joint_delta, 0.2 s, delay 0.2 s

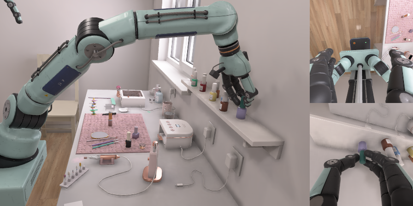R joints -30 -30 -105 49 -48 82 -127, -115 -950 399, 10 -48 -87, 99 17 2, 8, tips 0 -15 177, 15 16 178, -15 15 178. L joints -64 26 -14 54 -77 159 68, 366 -44 587, 0 0 -100, 0 -100 0, 152, tips 0 92 177, 15 -91 178, -15 -91 178. Torso joints 428. Camera -835 -503 629, 93 -19 -32, -18 -98 7

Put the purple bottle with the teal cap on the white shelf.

R500499500501500500500504t500497500i500503500m500503500 L500500500499499501499500
